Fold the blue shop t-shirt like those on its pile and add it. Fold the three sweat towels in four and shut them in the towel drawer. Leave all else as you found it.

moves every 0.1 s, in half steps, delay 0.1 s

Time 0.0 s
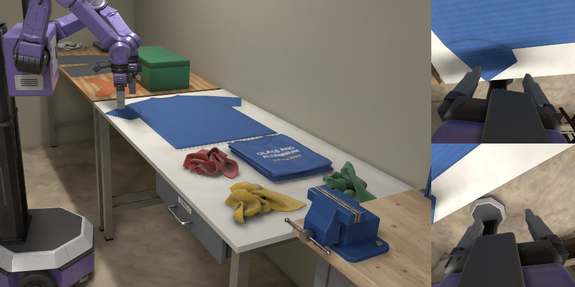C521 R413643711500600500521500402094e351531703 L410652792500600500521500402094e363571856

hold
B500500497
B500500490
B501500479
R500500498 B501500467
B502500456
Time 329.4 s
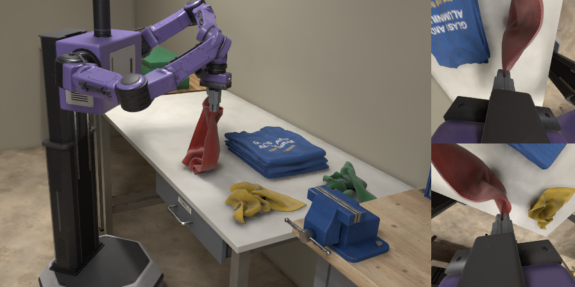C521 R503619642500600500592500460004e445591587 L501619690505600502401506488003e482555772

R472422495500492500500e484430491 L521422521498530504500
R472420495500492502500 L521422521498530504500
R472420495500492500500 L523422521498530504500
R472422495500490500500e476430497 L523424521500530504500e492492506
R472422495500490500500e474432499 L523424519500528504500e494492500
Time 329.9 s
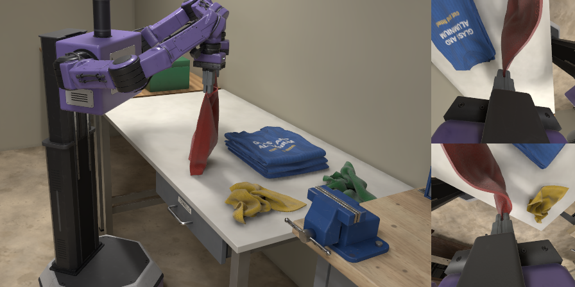C521 R497603641500600500594500465004e441576585 L506603695503600500401502510003e480553775

R472424495500490500500e472432501 L521426519500528504500
R476436495e474442503 L519436517500524504500
R482452497500494500500e478454503 L515450513500520504500
R488472499 L508470508
hold
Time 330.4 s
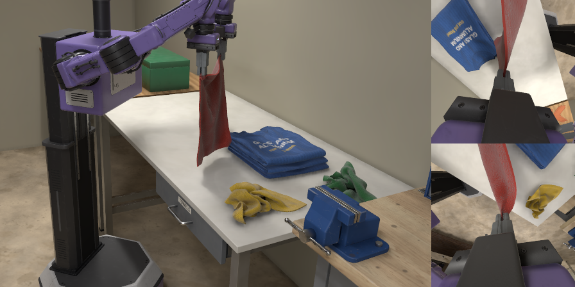C521 R492590640500600500596500471004e436565585 L510589698500600500404500527003e478552774

hold
L502500500
hold
hold
hold
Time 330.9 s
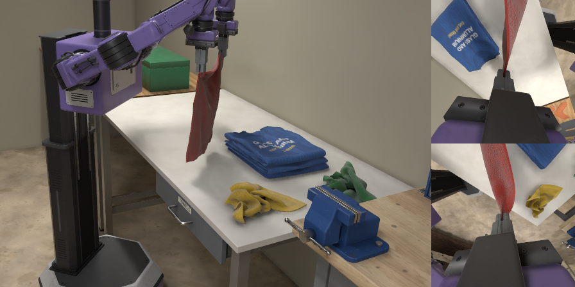C521 R492589640500600500596500471004e435565585 L510588699499600500404499528003e478552774

hold
hold
hold
hold
hold
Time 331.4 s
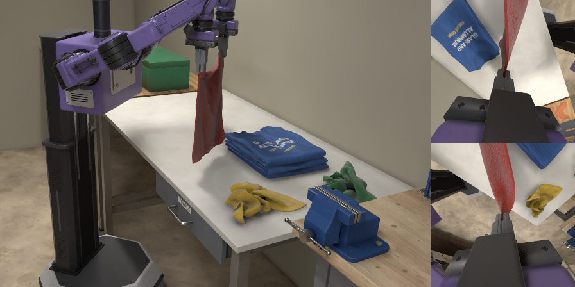C521 R492589640500600500596500471004e435565585 L510588699499600500404499528003e478552774

hold
hold
hold
hold
R500498500
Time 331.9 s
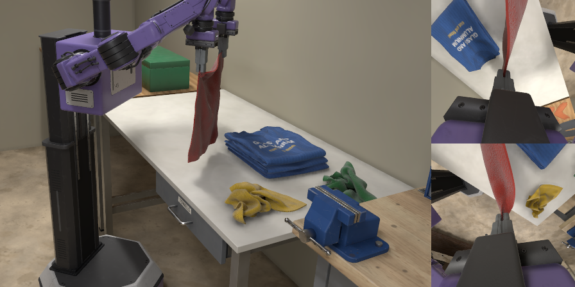C521 R492589640500600500596500471004e435565585 L510588699499600500404499528003e478552774

hold
hold
hold
hold
hold
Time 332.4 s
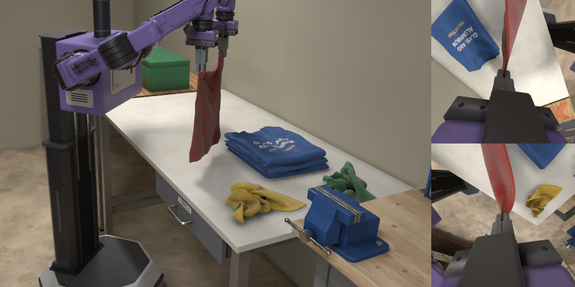C521 R492589640500600500596500471004e435564586 L510588699499600500404499528003e478552774

hold
hold
hold
hold
hold
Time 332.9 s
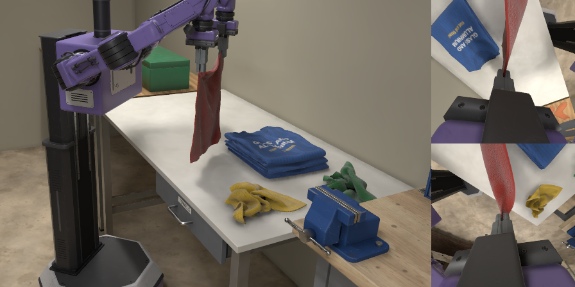C521 R492589640500600500596500471004e435564586 L510588699499600500404499528003e478552774

hold
hold
hold
hold
hold
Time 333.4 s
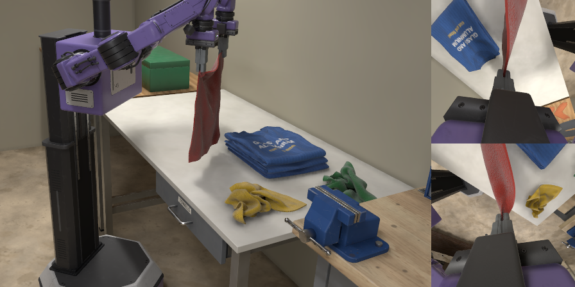C521 R492589640500600500596500471004e435564586 L510588699499600500404499528003e478552774

hold
hold
hold
hold
hold
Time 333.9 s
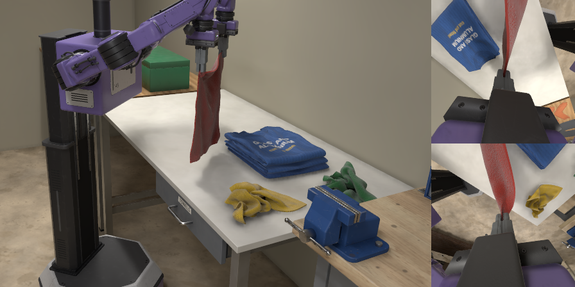C521 R492589640500600500596500471004e435564586 L510588699499600500404499528003e478552774

hold
hold
hold
hold
hold
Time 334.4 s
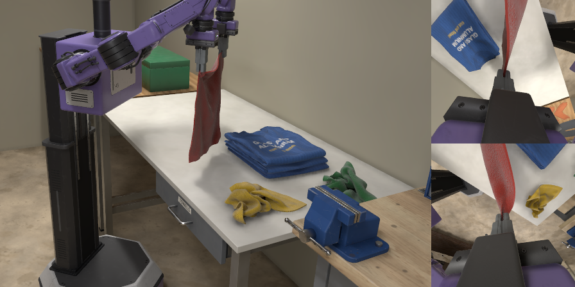C521 R492589640500600500596500471004e435564586 L510588699499600500404499528003e478552774

hold
hold
hold
hold
hold
B499500503
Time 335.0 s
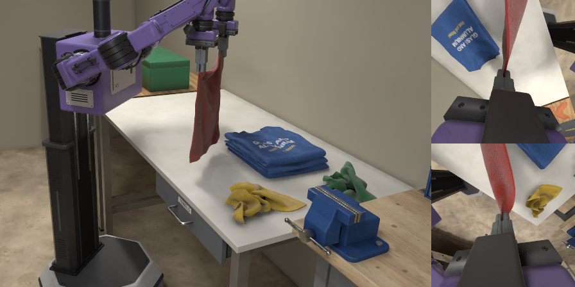C521 R492589640500600500596500471004e435564586 L510588699499600500404499528003e478552774

B495500511
B490500524
L496498504 B484499536
R496498506 B479499547
R496498506 B475499556
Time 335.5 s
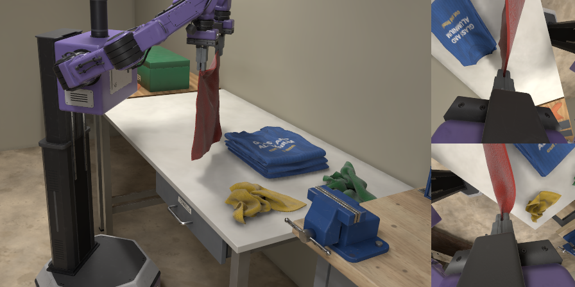C521 R492589651500600500598500480004e440564592 L504589711499600500402499519003e465552784

L496498504 B472498564
B468498572
R498498502500498500500 B466498576
B464497579
L496498500 B464497583
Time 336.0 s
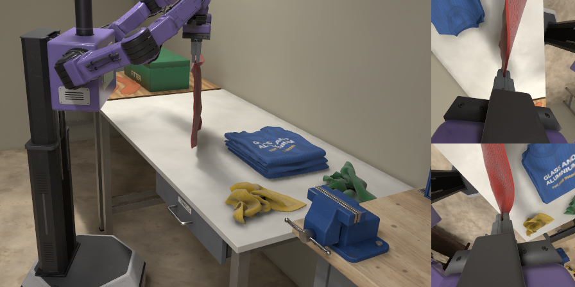C521 R483589682500600500600500507004e449564611 L480588744499600500400499493003e424552803

R498500500 B463497582
B464497579
L500500496500498500500 B466497576
B469498570
R502500498 B472498562
